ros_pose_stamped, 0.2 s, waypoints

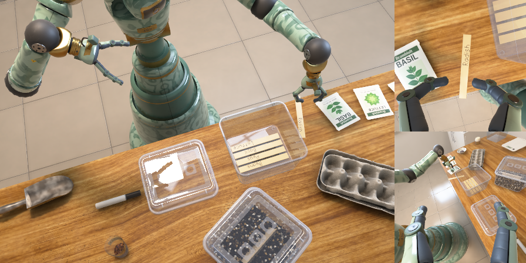R 327 -80 360, 24 79 -56, 92 -38 -14, 83, tips 0 -50 96, 0 49 97. L 415 384 76, 29 -9 -95, -30 -95 0, 26, tips 0 19 84, 0 -18 85. Camera 899 -19 1012, -47 7 -88, 29 95 -8
right_pose: {position: {x: 0.3266, y: -0.0797, z: 0.3604}, orientation: {x: -0.752, y: -0.463, z: -0.352, w: 0.310}}
right_gripper: {position: 0.0832}
right_thumb: {thumb_x: 0.0000, thumb_y: -0.0495, thumb_z: 0.0964}
right_index: {index_x: 0.0000, index_y: 0.0490, index_z: 0.0969}
left_pose: {position: {x: 0.4150, y: 0.3841, z: 0.0756}, orientation: {x: 0.976, y: -0.152, z: 0.155, w: 0.025}}
left_gripper: {position: 0.0264}
left_thumb: {thumb_x: 0.0000, thumb_y: 0.0188, thumb_z: 0.0843}
left_index: {index_x: 0.0000, index_y: -0.0184, index_z: 0.0849}

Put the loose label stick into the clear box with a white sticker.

left_pose: {position: {x: 0.4159, y: 0.3823, z: 0.0616}, orientation: {x: 0.976, y: -0.152, z: 0.155, w: 0.025}}
left_gripper: {position: 0.0263}
left_index: {index_x: 0.0000, index_y: -0.0187, index_z: 0.0850}
